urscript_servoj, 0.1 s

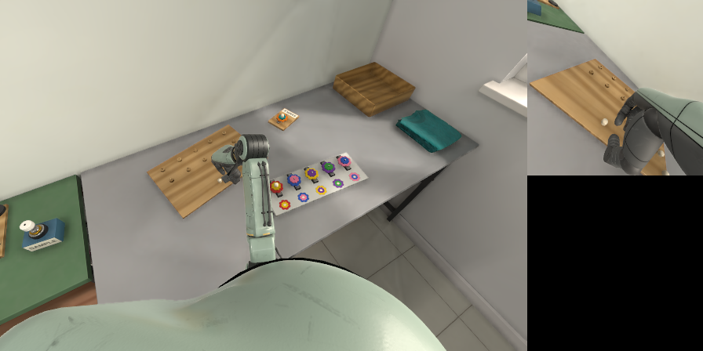R joints -30 18 108 23 -96 -32, 498 352 47, 0 0 -100, 33 94 -1, 10, tips 22 36 129, 24 77 131, 8 52 90, -14 48 79. Torso joints 570. Base. Head 24 54. Camera 97 30 741, 54 24 -81, 41 -91 0
servoj([-0.5265, 0.3069, 1.8896, 0.4003, -1.6717, -0.5550])
rq_move(234)
set_thumb([0.022, 0.036, 0.129])
set_index([0.024, 0.077, 0.131])
set_middle([0.008, 0.052, 0.090])
set_ring([-0.014, 0.048, 0.079])
set_torso([0.570])
set_base([0.000, 0.000, 0.0000])
set_head([0.4201, 0.9438])

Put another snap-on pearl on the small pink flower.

servoj([-0.5632, 0.3038, 1.8672, 0.3846, -1.6296, -0.5369])
rq_move(233)
set_thumb([0.023, 0.036, 0.129])
set_middle([0.007, 0.052, 0.089])
set_ring([-0.014, 0.048, 0.080])
set_base([0.000, 0.000, 0.0001])
